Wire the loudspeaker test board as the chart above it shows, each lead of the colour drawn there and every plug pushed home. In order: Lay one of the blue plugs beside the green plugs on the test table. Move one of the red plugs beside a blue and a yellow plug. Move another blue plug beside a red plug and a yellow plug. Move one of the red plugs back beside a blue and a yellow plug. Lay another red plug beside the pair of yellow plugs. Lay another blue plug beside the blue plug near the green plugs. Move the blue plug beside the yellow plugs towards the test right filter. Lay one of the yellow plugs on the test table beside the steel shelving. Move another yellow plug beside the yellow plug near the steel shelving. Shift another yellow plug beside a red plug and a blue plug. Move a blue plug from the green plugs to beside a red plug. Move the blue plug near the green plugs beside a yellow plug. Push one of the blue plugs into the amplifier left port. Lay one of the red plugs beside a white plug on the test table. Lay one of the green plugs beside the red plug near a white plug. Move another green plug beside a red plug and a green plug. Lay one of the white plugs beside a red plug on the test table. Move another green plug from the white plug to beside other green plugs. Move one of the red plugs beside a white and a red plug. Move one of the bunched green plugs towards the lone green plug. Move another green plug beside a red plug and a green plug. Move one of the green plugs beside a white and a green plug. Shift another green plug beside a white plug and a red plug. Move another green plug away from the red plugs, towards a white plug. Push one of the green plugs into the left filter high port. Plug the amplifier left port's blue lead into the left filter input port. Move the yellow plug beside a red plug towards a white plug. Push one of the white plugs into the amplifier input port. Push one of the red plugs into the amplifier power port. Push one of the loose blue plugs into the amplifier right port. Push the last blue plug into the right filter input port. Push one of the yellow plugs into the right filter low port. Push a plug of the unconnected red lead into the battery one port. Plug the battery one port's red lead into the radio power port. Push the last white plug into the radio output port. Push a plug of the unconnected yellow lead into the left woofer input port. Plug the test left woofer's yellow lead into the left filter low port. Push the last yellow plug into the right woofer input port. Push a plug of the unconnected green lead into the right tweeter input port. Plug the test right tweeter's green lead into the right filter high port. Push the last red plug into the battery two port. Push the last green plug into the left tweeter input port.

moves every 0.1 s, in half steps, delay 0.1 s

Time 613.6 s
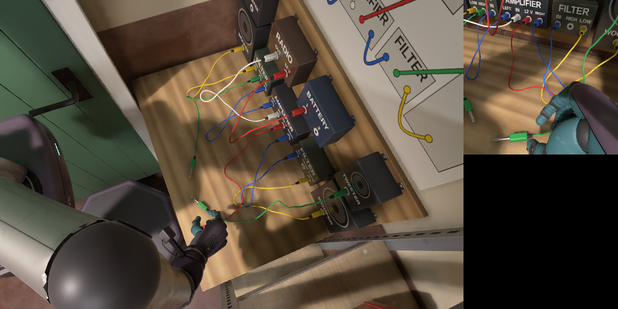C572 R493708270475583549589500545011t515528624i515565625m507544574r490540566l479539560e477580243

R498500500
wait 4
R500498502
hold
hold
R498508508502498502500t500498500i500502500
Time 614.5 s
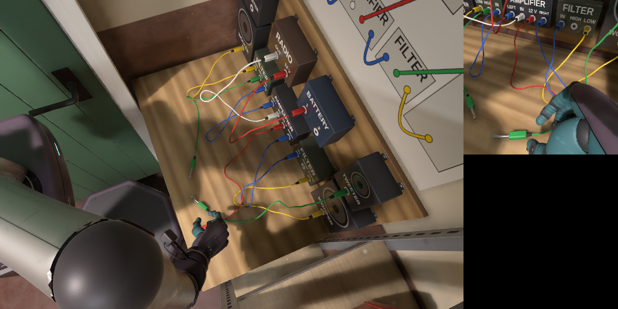C572 R493708269474583548588500547011t515528624i515565625m507544574r490540566l479539560e477581244

R497518516505498503500t500497500i500503500
R496536530511496506500
R494548540517496508500
R491556543517496508500
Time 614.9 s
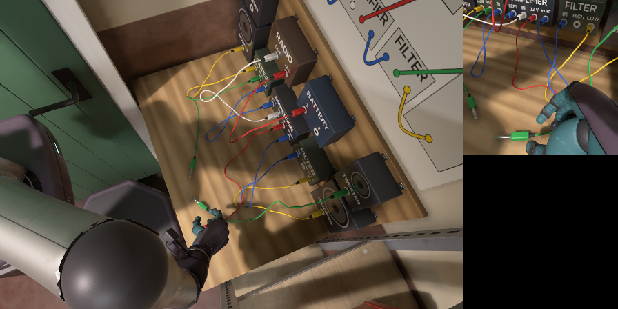C572 R493710271472582550588501548015t515526624i515567625m507544574r490540566l479539560e479584244

R490556537513498507500
R490550527
R492540517
R494528509
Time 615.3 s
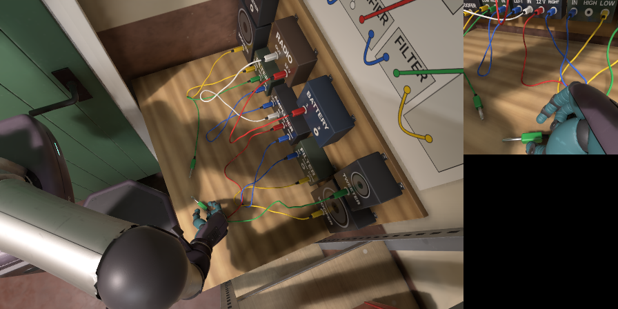C572 R492719278468577555587500550015t514526624i515568625m507544574r490540566l479539560e482594243

R498520502
R498510500500500500500
hold
hold
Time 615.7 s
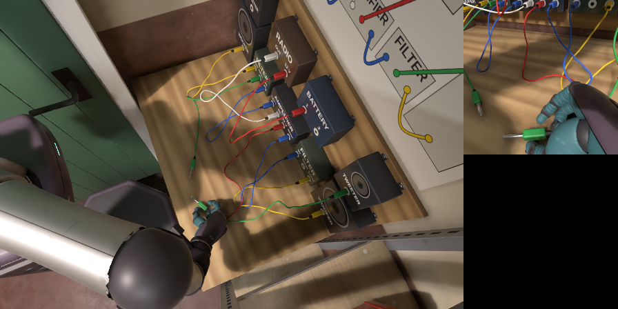C572 R492722279468576556587500550015t516525624i515568625m507544574r490540566l479539560e483598243

Rt499505500i500496500
hold
Ri500495500
Rt499505500i500495500
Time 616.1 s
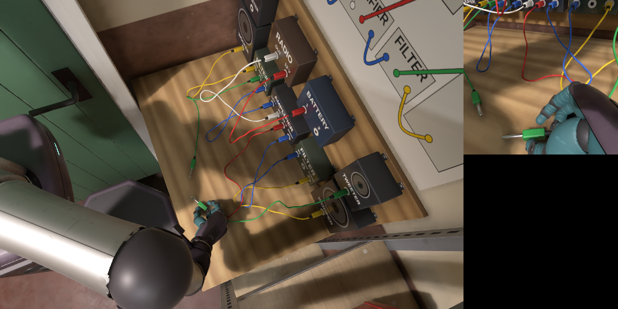C572 R492722279468576556587500550011t516529624i515566626m507544574r490540566l479539560e483598243

Ri500495500
Rt499504500i500494500
Rt499505500i500494500
Rt499505500i501493500
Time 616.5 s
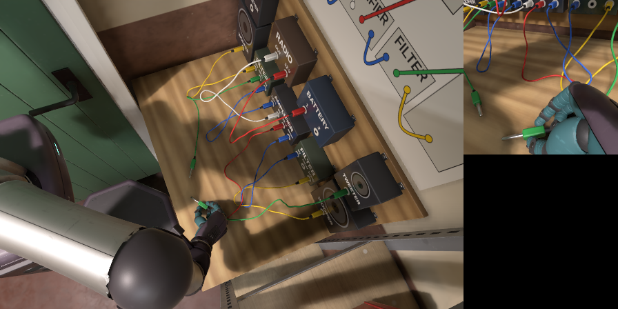C572 R492722279468576556587500550006t516532625i516562626m507544574r490540566l479539560e483598243

Rt500504499i501494498
Rt500512496i502486495m500500498r500501498l500501498
Rt501519492i503480491m500500497r500500497l501500497
Rt501522491i504480491m500500497r500500497l501500497
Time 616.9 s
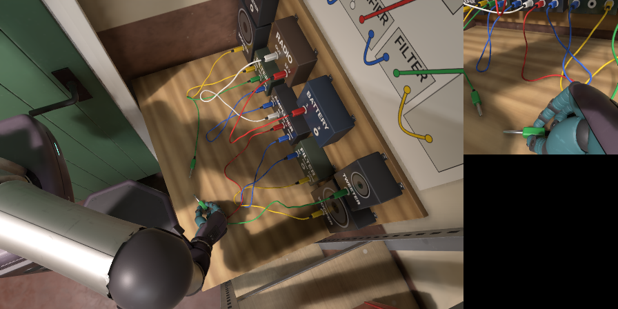C572 R492723278468576556587500550002t517534625i516558625m507544573r490541565l479539559e483598243

Ri504479491m500500497r500500497l501500497
R498494500t500518494i502482493m500500497r500500497
R498486500t500520493i498480492m500500497r500500497l500500498
R500468498t500518494i501482493m500500497r500500497l500500498
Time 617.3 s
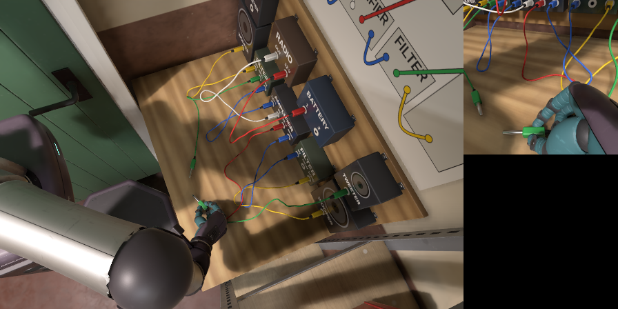C572 R492722279467576556587500550001t516535624i518557626m507544569r490540561l479539555e483598243

R501452494t501512496i501488495m500500497l500501498
R502446492t501510497i502490496m500500497r500501497l500501498
R504452491m500500497l500501498
R501466494t500510497m500500497
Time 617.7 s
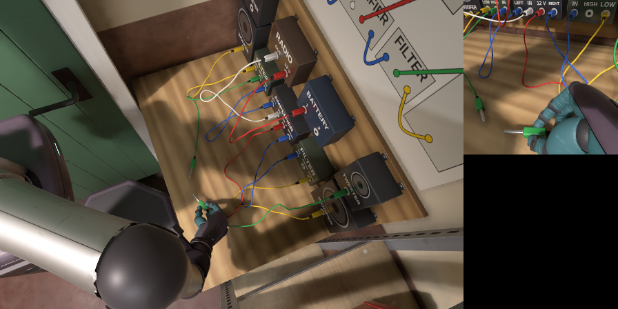C572 R492716278468576556587500550002t516534624i516558625m507544566r490541558l479540553e482593244

Rr500501499l500501499
hold
hold
Rm500501499r499501499l500501499
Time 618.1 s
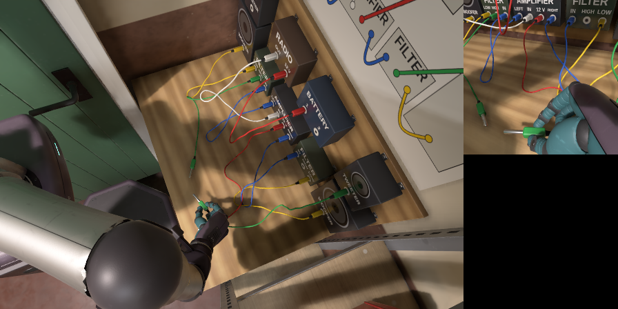C572 R493713277468576556587500550002t516534624i516558625m507544563r490542557l478541551e481589244

hold
hold
R498498502500504500500
R499494504502510502500
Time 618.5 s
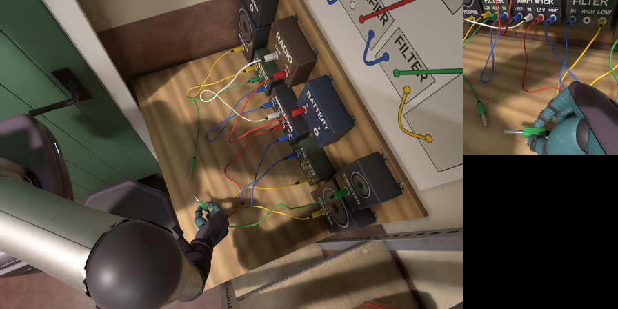C572 R493713277467576556587500550002t516534624i516558625m507545562r490542556l478542551e481589244

R498488510502518502500
R499484514501528504500
R498478520501538504500
R498476522503546507500t499510497r500501500
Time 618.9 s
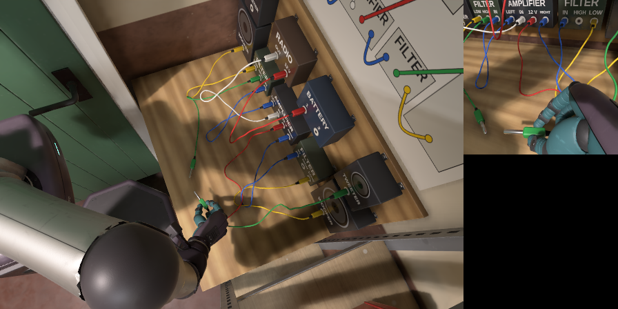C572 R493711279472575559591502541002t516534624i516558625m507545562r490542556l478542551e480588244

R497472524503550507500
R497472524503550507500
R499472522503552507500
R499472522503552507500
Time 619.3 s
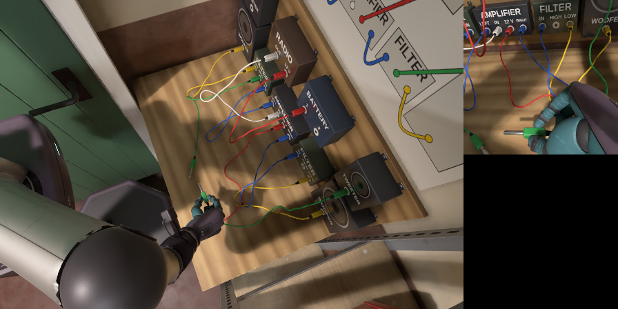C572 R494707283486574566599505516002t515534624i516557625m507545562r490543556l478542551e478583242

R504474519503552507500
R509474516502550509500
R513476515502550509500
R516476511502552509500
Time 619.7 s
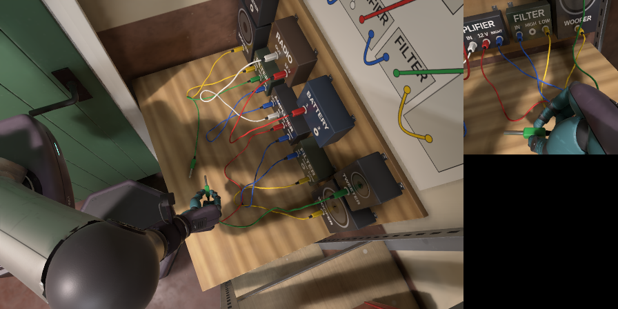C572 R495703286502573569599509488002t515534624i516557625m507545562r490543556l478542551e476580243

R516476511503552507500
R516476510503552507500
R518476510503552507500
R522476511503552507500
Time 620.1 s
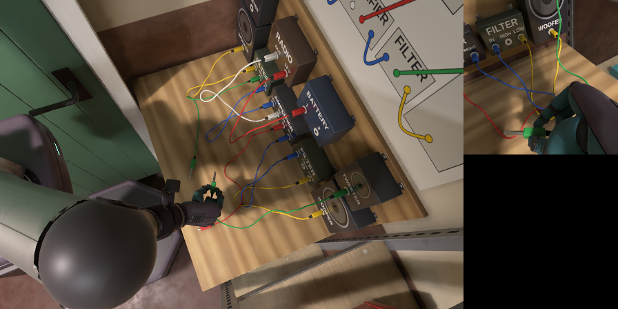C572 R499700287518572567591513462002t515534624i516557625m507545562r490543556l478542551e476576248

R528476512501552506500
R532476511503552507500t500512496i502489496
R539474510502552509500t499511497i501490497
R543474509502552509500t500513496i502488496
